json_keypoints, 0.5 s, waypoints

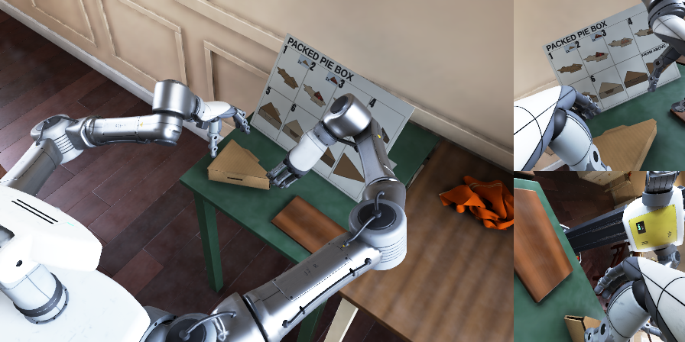R 635 -179 109, 11 53 -84, -99 17 -2, 56, tips 13 15 134, 25 86 136, 6 87 135, -11 87 131. L 646 -14 138, -4 -24 -97, -95 30 -3, 99, tips 9 7 134, 25 -108 136, 6 -109 135, -11 -110 131. Camera -55 -399 1060, 55 24 -80, 42 -91 1
{"right": {"points": [622.0, -241.9, 209.8, 672.1, -185.2, 109.2, 597.6, -172.3, 107.8], "thumb": [12.7, 14.7, 133.9], "index": [24.9, 86.4, 135.7], "middle": [6.3, 86.8, 135.4], "ring": [-11.3, 87.5, 131.3]}, "left": {"points": [651.3, 15.1, 254.7, 589.4, 3.7, 136.5, 702.8, -31.5, 140.3], "thumb": [9.2, 6.6, 133.9], "index": [24.9, -108.3, 135.6], "middle": [6.5, -108.6, 135.1], "ring": [-11.3, -109.6, 131.4]}}

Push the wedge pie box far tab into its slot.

{"right": {"points": [621.8, -241.9, 208.9, 672.1, -185.3, 108.4, 597.3, -172.4, 106.9], "thumb": [12.4, 15.0, 133.9], "index": [24.9, 86.9, 135.8], "middle": [6.3, 86.9, 135.4], "ring": [-11.4, 87.3, 131.3]}, "left": {"points": [652.3, -28.3, 185.9, 595.5, -44.6, 69.1, 697.4, -69.3, 70.0], "thumb": [10.1, 0.1, 134.1], "index": [24.8, -102.0, 135.6], "middle": [6.5, -102.5, 135.1], "ring": [-11.3, -105.1, 131.4]}}
